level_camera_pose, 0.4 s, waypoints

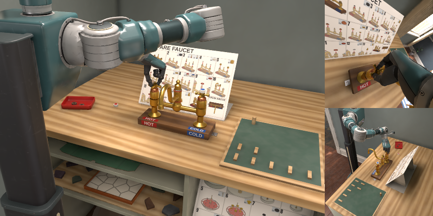R -22 475 1177, 0 100 0, 92 0 38, 7, tips 16 31 124, 16 61 125, 6 45 63, -10 43 56, -22 42 51. Base. Camera 1512, 1 45 89, 100 -2 0
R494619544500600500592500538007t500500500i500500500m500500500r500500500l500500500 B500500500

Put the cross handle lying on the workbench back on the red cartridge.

R494619544500600500592500538012t500496500i499503500m500500501
